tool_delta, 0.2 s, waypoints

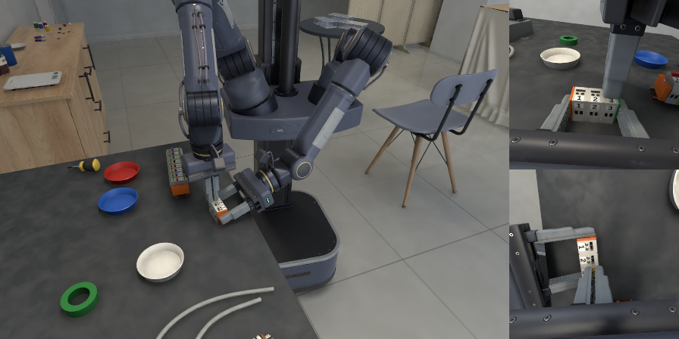R -102 515 629, 0 100 1, -89 0 -46, 3. L -86 547 615, -85 30 -44, -46 0 89, 60. Camera 568, 0 57 82, 100 0 0

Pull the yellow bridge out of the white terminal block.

R500501491500500500497 L488501503500497500490
